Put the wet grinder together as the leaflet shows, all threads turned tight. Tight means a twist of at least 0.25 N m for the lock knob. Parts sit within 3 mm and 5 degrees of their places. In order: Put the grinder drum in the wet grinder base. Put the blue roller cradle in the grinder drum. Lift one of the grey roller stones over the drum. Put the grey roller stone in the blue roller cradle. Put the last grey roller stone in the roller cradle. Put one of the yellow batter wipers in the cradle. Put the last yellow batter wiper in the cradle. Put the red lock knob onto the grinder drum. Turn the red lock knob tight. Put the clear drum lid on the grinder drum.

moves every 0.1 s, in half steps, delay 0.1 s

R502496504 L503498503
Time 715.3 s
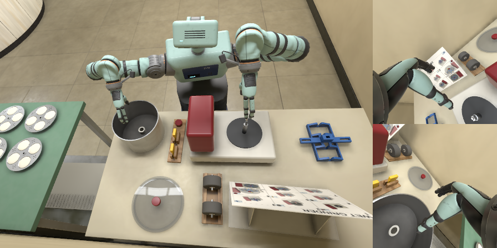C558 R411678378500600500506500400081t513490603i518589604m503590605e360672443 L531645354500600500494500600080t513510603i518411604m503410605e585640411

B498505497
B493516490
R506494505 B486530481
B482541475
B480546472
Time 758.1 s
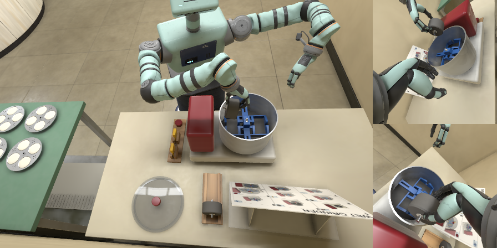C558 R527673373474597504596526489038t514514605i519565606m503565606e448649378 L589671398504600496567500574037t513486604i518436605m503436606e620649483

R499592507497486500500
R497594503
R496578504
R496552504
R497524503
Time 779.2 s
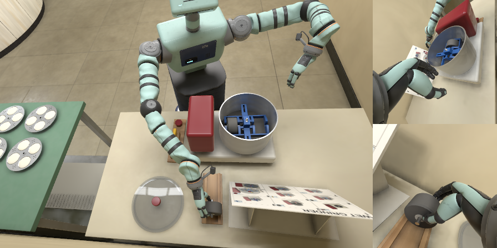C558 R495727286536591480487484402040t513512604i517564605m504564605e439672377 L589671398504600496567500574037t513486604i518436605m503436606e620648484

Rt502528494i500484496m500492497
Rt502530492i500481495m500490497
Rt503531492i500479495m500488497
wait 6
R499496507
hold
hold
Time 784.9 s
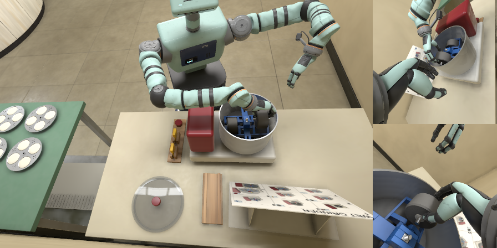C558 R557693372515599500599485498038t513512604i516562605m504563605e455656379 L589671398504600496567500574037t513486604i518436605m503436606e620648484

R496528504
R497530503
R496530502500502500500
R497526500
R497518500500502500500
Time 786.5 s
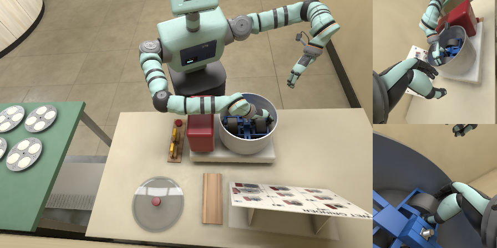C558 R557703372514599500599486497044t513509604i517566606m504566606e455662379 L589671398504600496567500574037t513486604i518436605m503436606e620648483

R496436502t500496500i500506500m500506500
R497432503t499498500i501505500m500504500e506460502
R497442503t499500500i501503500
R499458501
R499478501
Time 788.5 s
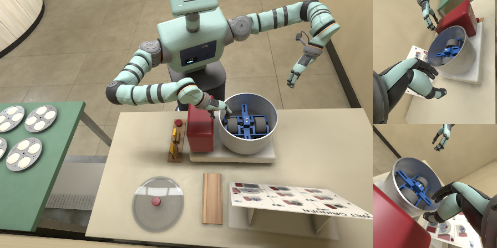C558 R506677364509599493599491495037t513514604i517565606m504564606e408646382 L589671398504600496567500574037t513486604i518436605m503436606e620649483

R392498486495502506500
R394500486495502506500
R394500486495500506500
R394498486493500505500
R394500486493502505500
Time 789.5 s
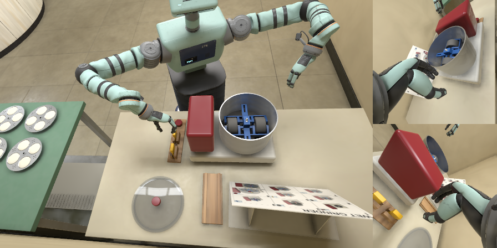C558 R454688356501598479600497492038t513514604i517565606m504564606e373645409 L589671398504600496567500574037t513486604i518436605m503436606e620649483

R494600500493502505500
R499596504495502503500
R499576504
R499552504497500503500
R500526503
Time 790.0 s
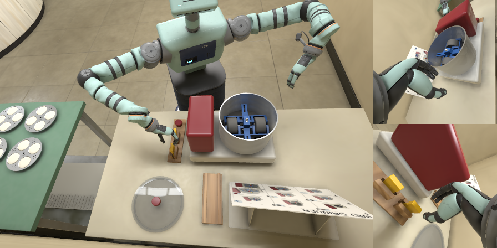C558 R453712355498597475600500491038t513514604i517565606m504564606e372652408 L589671398504600496567500574037t513486604i518436605m503436606e620649483

hold
hold
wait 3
R501498501
hold
hold
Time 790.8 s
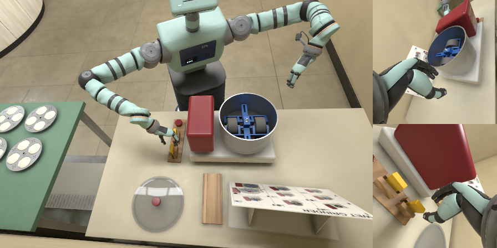C558 R453713355498597474600500491038t513514604i517565606m504564606e373653407 L589671398504600496567500574037t513486604i518436605m503436606e620649483

hold
R499518499500502500500t500505500i500494500m500495500
R500540497499504499500
R500544497i500494500m500494500
R500538500t500504500i500494500m500494500
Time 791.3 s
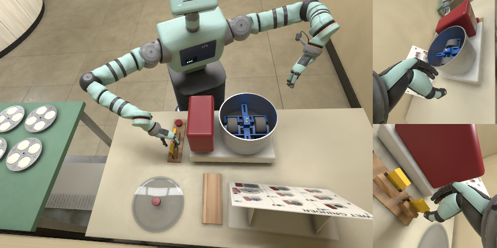C558 R453721354498597474599500490027t513519604i517558606m504559606e373656406 L589671398504600496567500574037t513486604i518436605m503436606e620649483

R500530503t500504500i500494500m500494500
R500520503i500494500m500494500
R497508503t500504500i500494500m500494500
Rt500504500i500494500m500494500
Rt500504500i500494499m500494499
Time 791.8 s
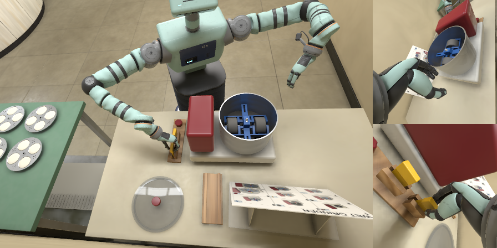C558 R453725355498597474599500490014t513523604i517550606m504550606e373658405 L589671398504600496567500574037t513486604i518436605m503436606e620649483

Rt500504500i500493499m500494499
Rt500501499i500498499m500499499
Rt500507498i500495498m500499499
Rt501513496i500493497m500497498
Rt501516495i499491496m500496498
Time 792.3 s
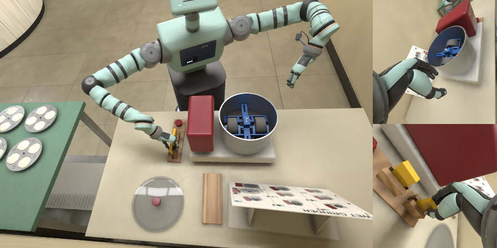C558 R453725355498597474599500490010t513525604i518547605m504548605e373658405 L589671398504600496567500574037t513486604i518436605m503436606e620649483

hold
Rt501514496i499490496m500495498
hold
hold
R500464500
R500430500
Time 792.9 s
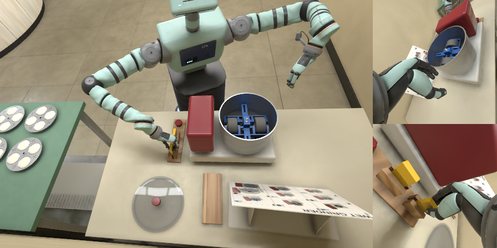C558 R453720354498596474599500489009t513526604i517547605m504548605e373657405 L589671398504600496567500574037t513486604i518436605m503436606e620649483

R500410503
R499398504
R500394503
R501394501501498501500
R500394500
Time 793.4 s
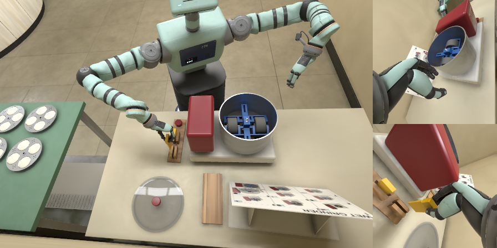C558 R453692355497597474600500490009t513526604i517547605m504548605e372648409 L589671398504600496567500574037t513486604i518436605m503436606e620649483

R500394500e508470500
R507396501499498499500
R520398499497498497500
R543412490494498498500
R566430483491498495500
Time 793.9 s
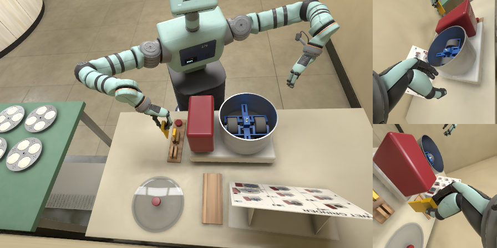C558 R459668353499596472600499492009t513526604i517547605m504548605e377642405 L589671398505600496567500575037t513486604i518436605m503436606e620648483

R584456478487498494500
R594478476485498492500
R598490480487496494500
R600496484488496495500
R601498488491498495500
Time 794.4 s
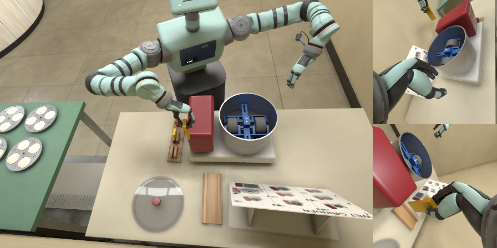C558 R485662347504592462600493495009t513526604i517547605m504548605e395643389 L589671398504600496567500574037t513486604i518436605m503436606e620648483

R602500494
R603502501e589494464
R602502505500500500500
R603502511504500501500
R601502515509502502500
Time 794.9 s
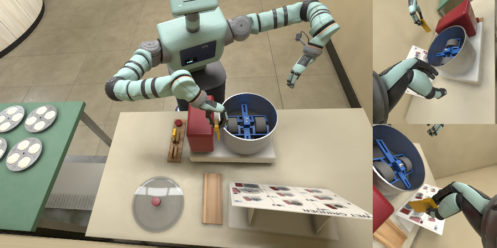C558 R514662347504593463600494495009t513526604i517547605m504548605e420641380 L589671398504600496567500574037t513486604i518436605m503436606e620649483

R600504520512502505500
R599508521512502505500
R588526519510502504500
R569550516509502505500
R537576509
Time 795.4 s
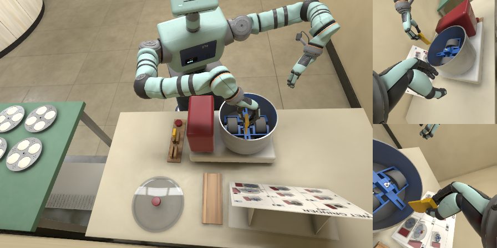C558 R539669352498596474600501493009t513526604i517547605m504548605e447641380 L589671398504600496567500575037t513486604i518436605m503436606e620649483

R509590502
R494578500500500497500
R495554503e494528495
R497526503
hold
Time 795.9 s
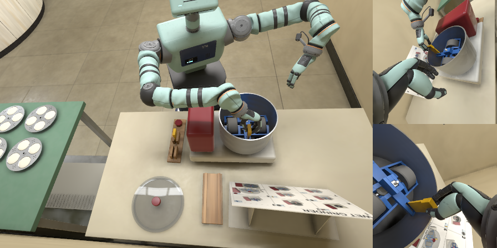C558 R540687352498597474600500493009t513526604i517547605m504548605e446649378 L589671398504600496567500574037t513486604i518436605m503436606e620648484

hold
hold
hold
hold
R496498502
hold
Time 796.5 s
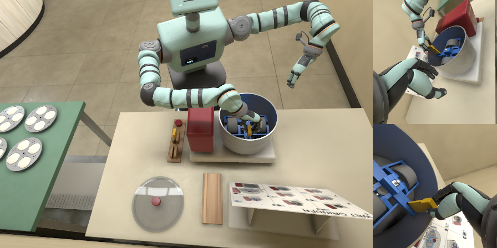C558 R540687352498597474600500493009t513526604i517547605m504548605e446650378 L589671398504600496567500574037t513486604i518436605m503436606e620648483

R496496502
hold
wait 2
R503504500499498504500
R507508498499498507500
R504504498t502515495
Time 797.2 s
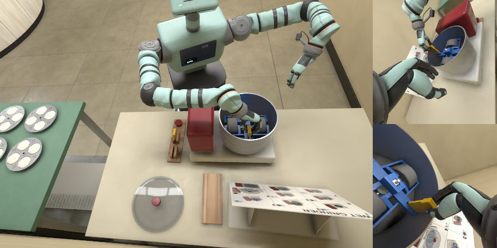C558 R541688352496596474600502494009t513526604i517547605m504548605e448650378 L589671398504600496567500574037t513486604i518436605m503436606e620648483

R499500501
hold
hold
R496498502
R499502501
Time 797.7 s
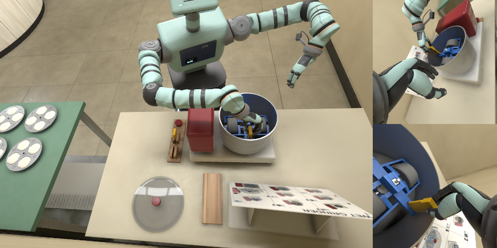C558 R541689351495596474600503494009t513526604i518547605m504548605e449650378 L589671398504600496567500574037t513486604i518436605m503436606e620648483

R499512501
R497518503
R497510503
hold
hold
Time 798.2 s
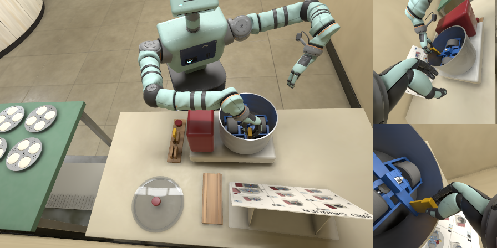C558 R542692351495596474600503494009t513526604i518547605m504548605e449652378 L589671398504600496567500574037t513486604i518436605m503436606e620648483

R497510503
R496524502
R497534500
R499540501
R497534503
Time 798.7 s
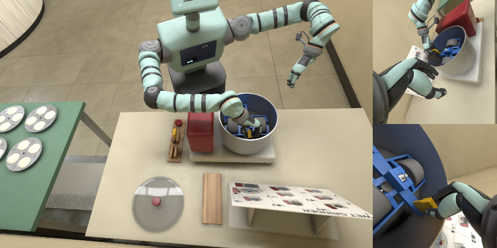C558 R542699351495596474600503494009t513526604i518547605m504548605e449656378 L589671398504600496567500574037t513486604i518436605m503436606e620648483

R497524503
R497516503
R496508502
hold
R497498503
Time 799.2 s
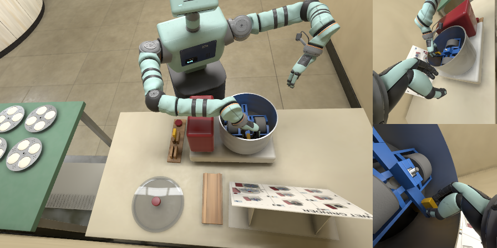C558 R541705351495596474600503494009t513526604i518547605m504548605e448659378 L589671398504600496567500574037t513486604i518436605m503436606e620648483

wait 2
R496496502t501507498i500495498m500498499
R495496503t501500500i500499500m500499500
R493494502t500499500i500501500m500501500
R493488502t500499500i500502500m500502500
R495462503t500498500i500502500m500502500
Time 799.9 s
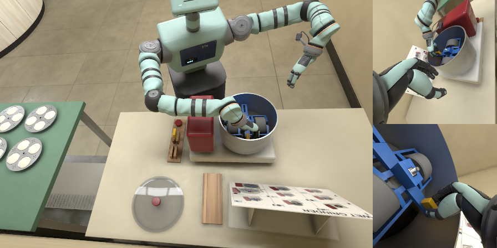C558 R541704351495596474600503494013t513524604i518549605m504549605e448659377 L589671398504600496567500574037t513486604i518436605m503436606e620648483

R496430502t500497500i500503500m500503500
R496408502t500492500i500510500m500510500
R489400501503500500500t500490500i500513500m500513500
R460416499507500498500t500493500
R430438497510502498500t500497500m500506500e443470498
